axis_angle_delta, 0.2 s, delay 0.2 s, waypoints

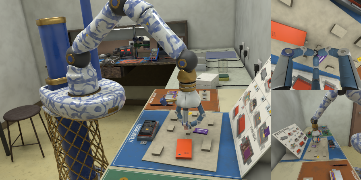R 558 142 43, 0 1 -100, -40 92 1, 13, tips 0 -15 132, 13 7 132, -12 7 132. Base. Camera 1035 -498 474, -73 61 -32, 66 74 -10

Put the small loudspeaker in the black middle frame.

position: -9.5 -3.1 0.8; rotation: -0.12 0.04 0.99 5.7; gripper: 0.0; thumb: 0.0 0.3 -0.2; index: -0.3 -0.2 -0.2; middle: 0.3 -0.3 -0.3
base: 0.0 0.1 0.0
